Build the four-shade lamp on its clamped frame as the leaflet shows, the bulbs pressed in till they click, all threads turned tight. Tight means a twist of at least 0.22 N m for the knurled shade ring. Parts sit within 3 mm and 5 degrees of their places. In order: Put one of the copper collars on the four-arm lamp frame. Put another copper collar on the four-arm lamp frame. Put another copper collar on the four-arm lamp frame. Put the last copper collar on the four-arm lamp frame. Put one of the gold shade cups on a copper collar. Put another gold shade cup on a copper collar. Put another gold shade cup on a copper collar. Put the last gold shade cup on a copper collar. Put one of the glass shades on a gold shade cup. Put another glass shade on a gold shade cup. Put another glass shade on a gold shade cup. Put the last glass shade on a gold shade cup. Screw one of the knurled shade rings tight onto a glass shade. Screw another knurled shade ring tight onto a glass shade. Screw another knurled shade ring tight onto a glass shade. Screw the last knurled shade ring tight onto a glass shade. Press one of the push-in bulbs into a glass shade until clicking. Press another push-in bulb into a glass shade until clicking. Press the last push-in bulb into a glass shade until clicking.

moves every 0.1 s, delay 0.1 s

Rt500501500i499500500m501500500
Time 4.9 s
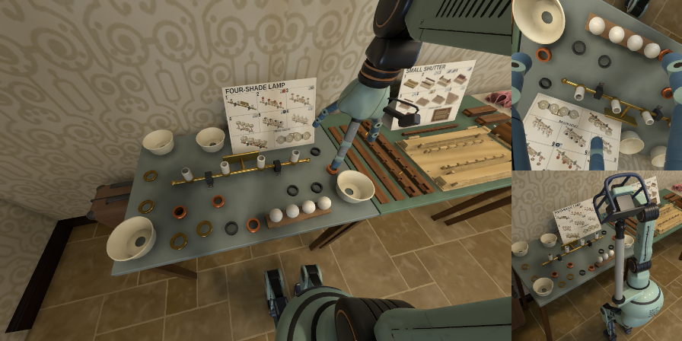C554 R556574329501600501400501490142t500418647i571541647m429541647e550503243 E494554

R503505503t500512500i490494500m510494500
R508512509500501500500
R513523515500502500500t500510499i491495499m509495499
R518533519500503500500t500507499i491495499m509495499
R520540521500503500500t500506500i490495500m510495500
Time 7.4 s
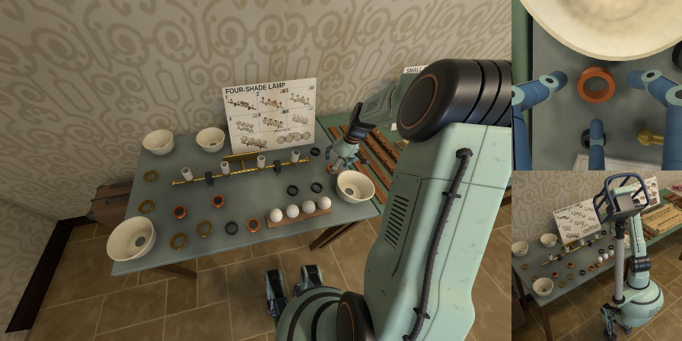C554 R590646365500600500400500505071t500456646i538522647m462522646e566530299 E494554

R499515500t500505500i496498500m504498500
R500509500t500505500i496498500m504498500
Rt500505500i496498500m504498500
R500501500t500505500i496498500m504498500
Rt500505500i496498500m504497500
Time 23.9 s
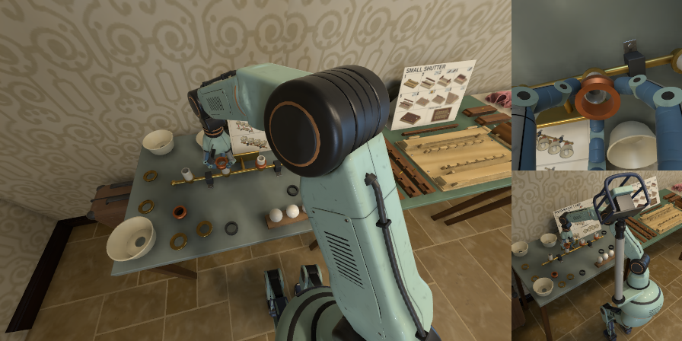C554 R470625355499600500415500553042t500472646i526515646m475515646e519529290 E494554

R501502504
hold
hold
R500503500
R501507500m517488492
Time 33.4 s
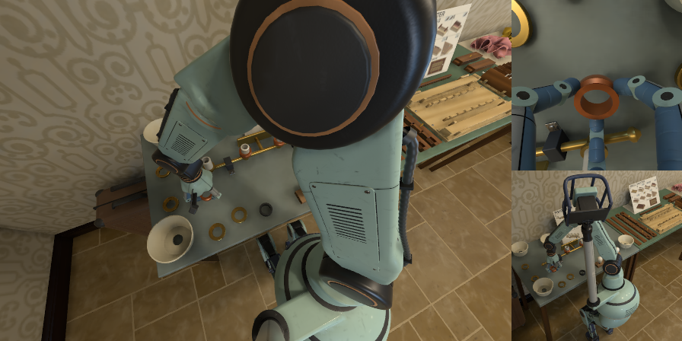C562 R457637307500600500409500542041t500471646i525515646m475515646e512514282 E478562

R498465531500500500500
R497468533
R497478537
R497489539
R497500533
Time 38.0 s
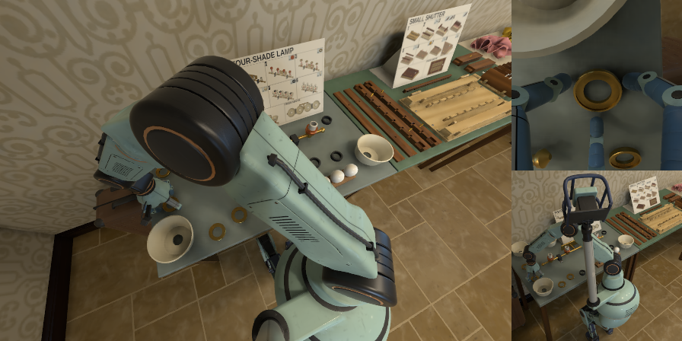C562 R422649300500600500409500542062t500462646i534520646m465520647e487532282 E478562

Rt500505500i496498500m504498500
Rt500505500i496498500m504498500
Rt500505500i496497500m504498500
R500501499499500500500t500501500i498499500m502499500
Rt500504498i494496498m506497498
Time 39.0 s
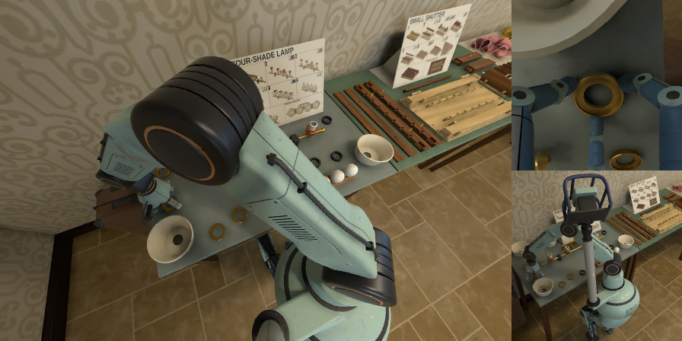C562 R422648300500600500409500542052t500468646i530517646m469518646e487532283 E478562

R519473519
R525471525
R527471527
R528472527
R528472529
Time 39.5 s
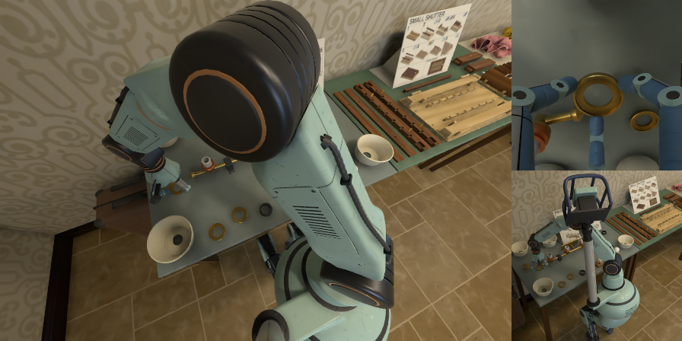C562 R434633312499600499409500542052t500468646i530517646m469518646e499523284 E478562

R528473529
R528474529
R529484529
R529493530
R523504524
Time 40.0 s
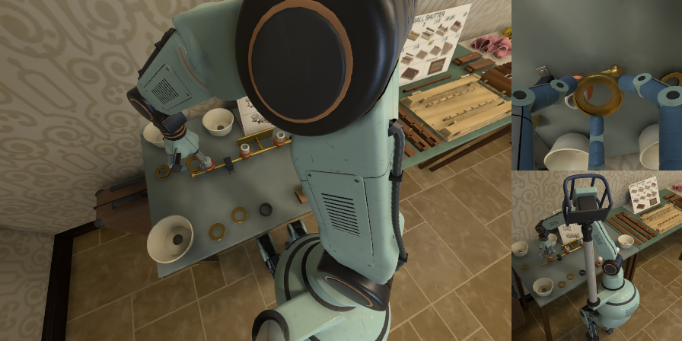C562 R450621328499600499409500542052t500468646i530517646m469518646e513516286 E478562

R515510516
R507508507
hold
hold
hold
R500504499
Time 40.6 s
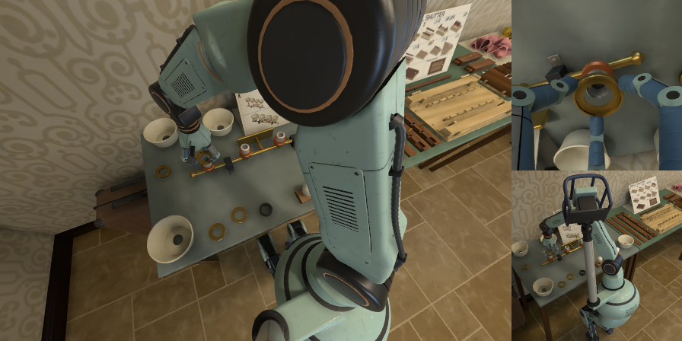C562 R456624333500600500409500542052t500468646i530517646m469518646e515516288 E478562

R500508499
R500512499
R500514500
R500515500
R500514500
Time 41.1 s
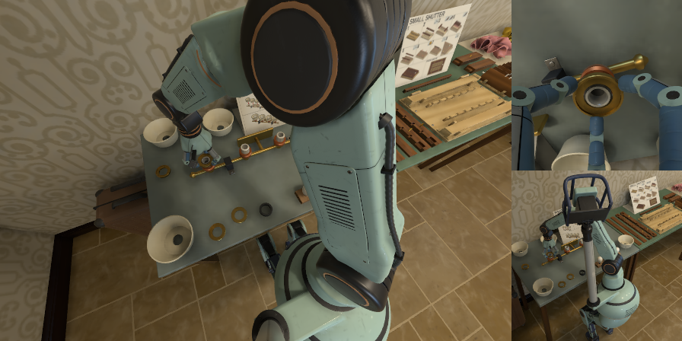C562 R456629333500600500409500542052t500468646i530518646m469518646e513518290 E478562

R500509500
hold
hold
Rt500506498i491496497m508496498
R499497500t500502499i497499499m503498499
R494487500t500499500i501500500m499500500
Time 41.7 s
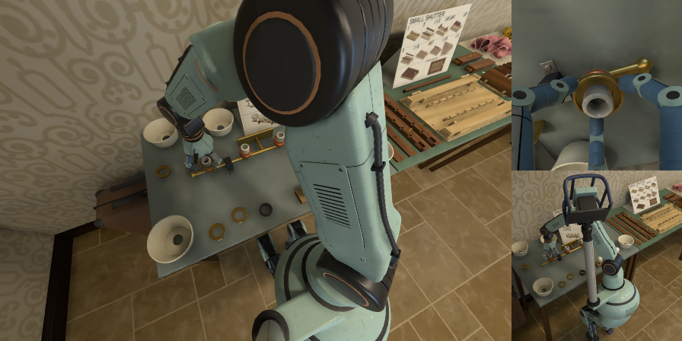C562 R456632333500600500409500542052t500468646i530518646m469518646e512519291 E478562

R486477500t500497500i503501500m497502500
R472476500t500496500i505503500m496503500
R458483501t500488500i510506500m491506500
R452499501m493504500
R450513501
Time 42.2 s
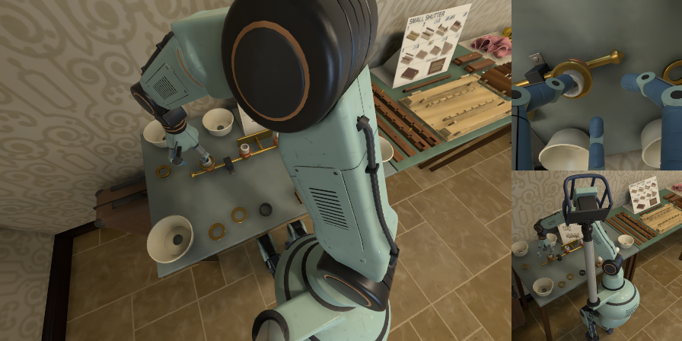C562 R445623333500600500409500542064t500461646i535520646m464521646e508521290 E478562

R451520501t500497500
R452523501501500501500
R452524500i501500501
R454523500
R464521500
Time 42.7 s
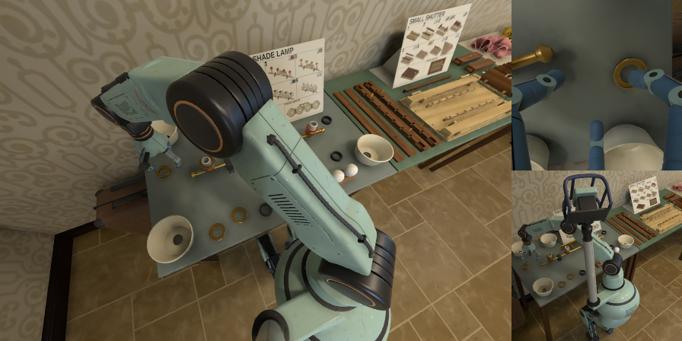C562 R418633334501600500409501542077t500453646i541524646m460523646e488539294 E478562

R475518500
R487510500
hold
hold
hold
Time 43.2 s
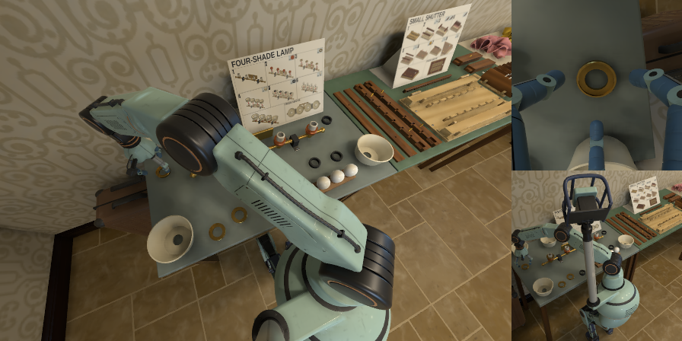C562 R406640334500600500409500542077t500453646i541524647m460523646e479552295 E478562

R501510501t500505501i495498500m504498501
R501520501
R501522501t500505500i496498499m504498500
R500518500t500506500i495497500m504497500
R500512500t500506500m504497500
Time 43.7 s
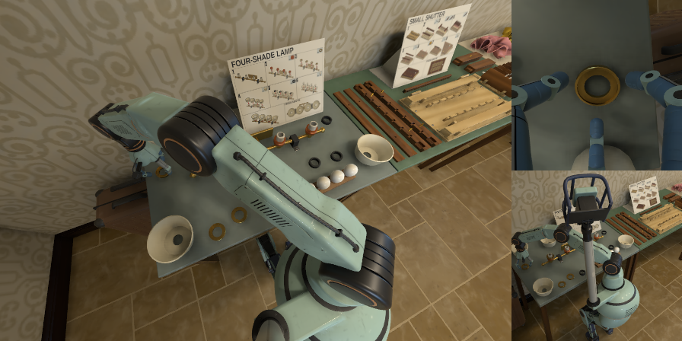C562 R407646335500600500409500542069t500458647i537522647m463521647e479554296 E478562

R500508500t500506500i496497500m504498500
Rt500506500i496497500m505498500
Rt500506500i495497500m505498500
Rt500506500m504498500
Rt500502499i497499499m502499499
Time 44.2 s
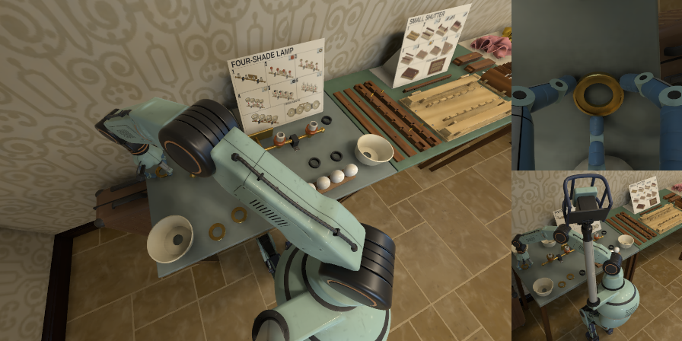C562 R407650335500600500409500542055t500467647i532518647m468518647e478556296 E478562

Rt500505498i493496498m507496498
Rt500508497i489493496m511493496
R501499500t500509497i488493496m512493496
R503493500
R508485501m511494497
R519477504
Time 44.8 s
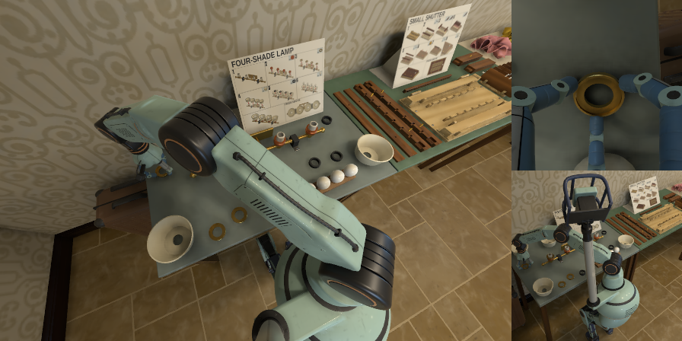C562 R408648335500600500409500542052t500468646i531518646m470517646e479555296 E478562

R530473506
R537471506
R540471506
R541471507
R541471507
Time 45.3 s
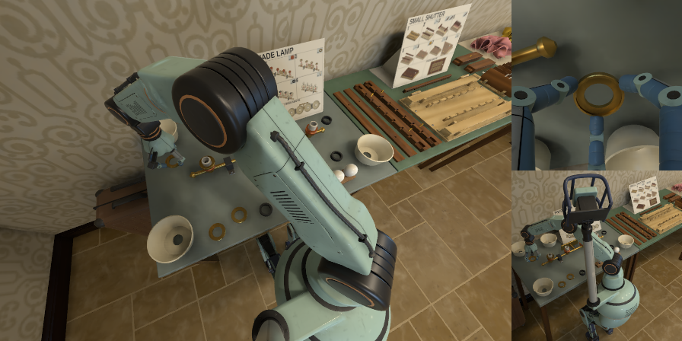C562 R426633338499600501409499542052t500468646i531518646m470517646e492537296 E478562

R542473507
R543476508
R546484509
R548493509
R549498508
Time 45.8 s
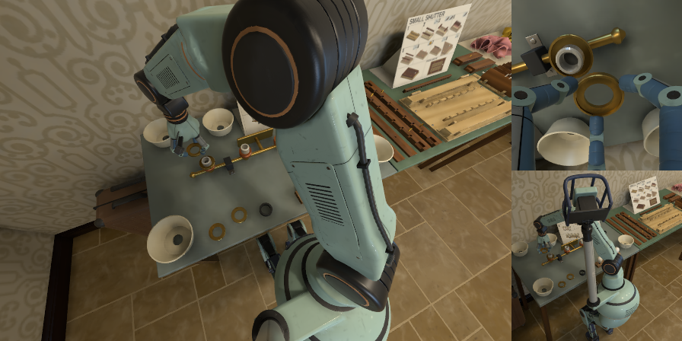C562 R450622341499600501409499542052t500468646i531518646m470517646e509521293 E478562

R549500508
R549500508
R550500509
R548500508500500500500
R544501507
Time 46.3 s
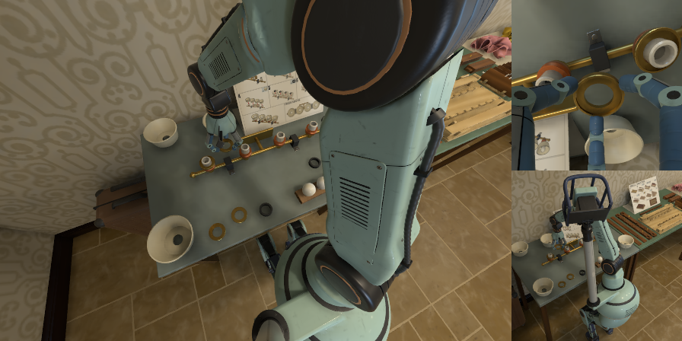C562 R478622345499600500409499542052t500468646i531518646m470517646e524513289 E478562

R535504506
R525507504
R513505503
Rm512495497
hold
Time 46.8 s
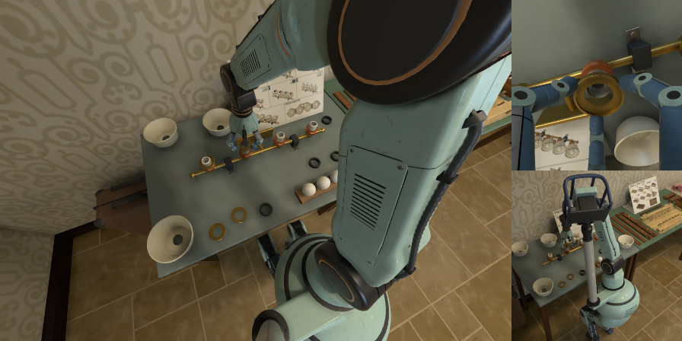C562 R492624348499600500409499542052t500468646i531518646m470517646e530511288 E478562

hold
R500504499
R500508499
R500512500
R500514500
